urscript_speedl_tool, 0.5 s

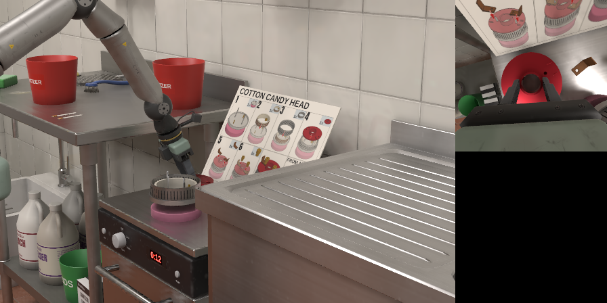R -113 616 2045, 34 92 17, 46 0 -89, 48. Base. Camera 661, 0 26 97, 100 1 0

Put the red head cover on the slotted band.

speedl(in_tool([0.006, 0.081, -0.160, -0.06, -0.02, 0.15]), a=5)
rq_move(174)
set_base([0.000, 0.000, 0.000])
